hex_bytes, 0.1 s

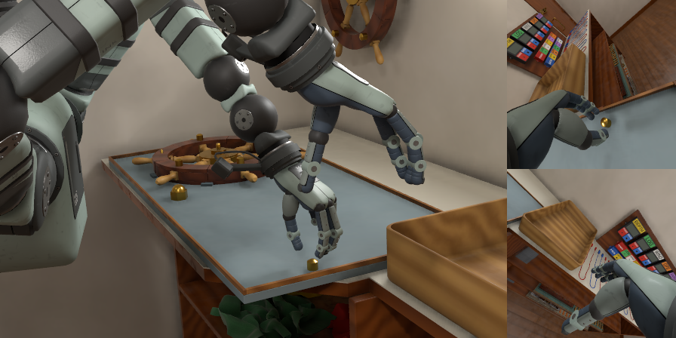R 85 198 658, 0 100 1, 98 0 20, 81, tips 13 -10 103, 18 89 104, 3 90 105, -11 90 102. L 55 391 971, 0 100 0, -80 -1 60, 27, tips 13 -20 104, 20 -59 106, 6 -59 106, -9 -34 55. Base. Camera 438, -2 27 96, 100 7 0

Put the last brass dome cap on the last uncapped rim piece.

8008008008008008000008008008008008008008008008008008008007FA808822800800800AA8800800800800800800800800800800800800800800800
